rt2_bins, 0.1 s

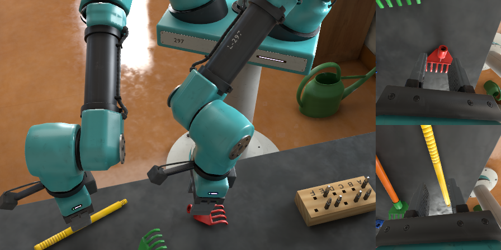R 825 -140 838, 0 0 -100, -66 -75 0, 36. L 725 77 849, 8 -16 -98, -91 -40 0, 40. Camera 1173 196 1544, -66 -21 -72, -31 95 1

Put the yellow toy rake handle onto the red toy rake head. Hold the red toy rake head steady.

0 128 129 127 128 127 130 158 129 127 126 127 128 131 147
